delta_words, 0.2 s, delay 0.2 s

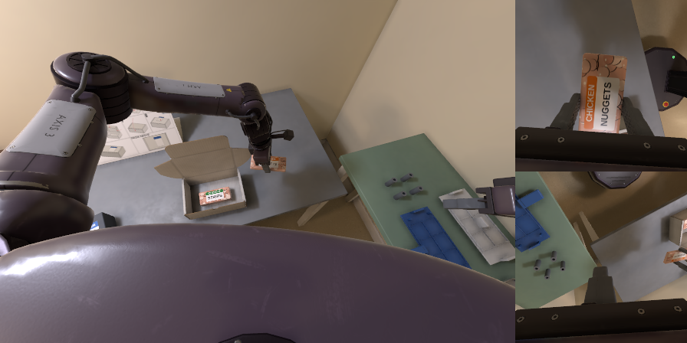R 433 420 131, -23 93 27, -97 -25 3, 0. L 37 619 352, 21 98 -2, -10 0 -100, 57. Base. Camera 809, 0 89 45, 100 0 0

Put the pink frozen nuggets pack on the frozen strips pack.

R near 1 open 1 L up 1 near 1 tipaway 0 close 8 B428535622
